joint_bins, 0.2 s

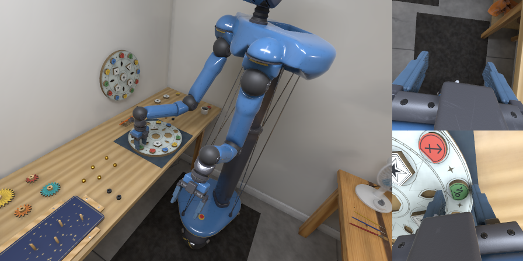R joints -24 22 75 0 -97 -115, 530 -18 47, 0 0 -100, 65 76 0, 46. L joints 44 -7 133 -1 -94 1, 357 488 187, 36 38 -85, 72 -70 0, 94. Torso joints 774. Base. Camera 499 886 880, -24 -76 -61, -97 19 15

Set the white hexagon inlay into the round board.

136 121 150 128 113 140 126 128 128 128 128 128 128 255 128 128 128 128
